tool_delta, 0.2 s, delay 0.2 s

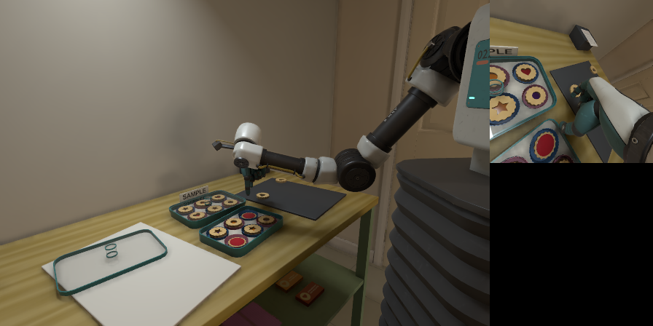R 8 326 885, 0 100 0, 17 0 99, 39, tips 15 10 124, 15 84 125, 6 44 74, -9 40 66, -21 39 59. Base. Camera 411, -1 26 97, 100 3 0

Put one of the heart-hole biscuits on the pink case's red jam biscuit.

R466604499500500515501t500500500i500500500m500500499l500500500 B500500500
